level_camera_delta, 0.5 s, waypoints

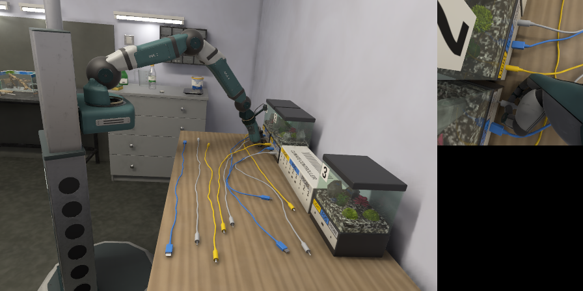R 254 461 1348, 53 49 69, 1 81 -58, 0, tips 17 36 107, 18 56 109, 6 45 62. Base. Camera 491, 3 35 94, 100 -8 0

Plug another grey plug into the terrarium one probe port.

R513497502500500500499t503524483i505477481m500500500 B500500500
